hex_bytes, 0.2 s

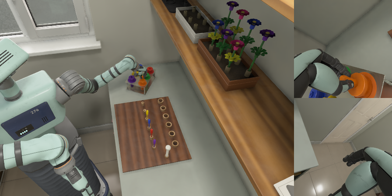R -210 733 241, 0 100 0, 66 0 -75, 81, tips 13 -10 103, 18 89 104, 3 90 105. L -25 961 1077, -1 100 4, -81 1 -59, 6, tips 14 -30 104, 18 -48 105, 4 -49 105. Base. Camera 1096, 1 74 67, 100 -1 0

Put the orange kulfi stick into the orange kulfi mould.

8008008008008008000008008008008008008008008008008017FF806800800800FFF7FF8218097FB7EC804800800800800800800
